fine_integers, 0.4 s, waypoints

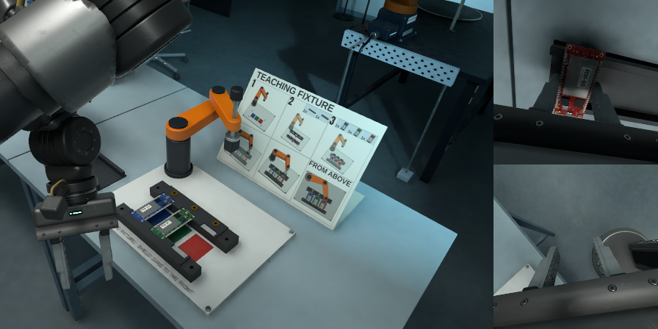R 307 -164 219, -3 -50 -87, -100 6 0, 50. L 303 470 13, 0 0 -100, 44 -90 -1, 44. Base. Camera 338 -586 758, 36 70 -62, 92 -39 10
30705,-16434,21897,18573,-19795,4982,4986,30337,46990,1283,-30545,-7118,15,4390,0,0,0

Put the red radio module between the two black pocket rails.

30712,-16440,21895,18573,-19795,4981,4986,30519,46625,5583,-30640,-6715,20,3211,1,0,3
